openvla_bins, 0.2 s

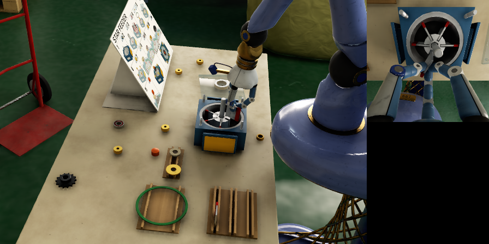R 158 -48 1474, -14 78 61, 58 -44 68, 1, tips 0 -11 145, 6 4 143, -6 4 143. Base. Camera 980, 4 -79 -61

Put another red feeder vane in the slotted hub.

128 128 128 129 129 130 0 128 128 128 128 128 128 128 128 128 128 128 128
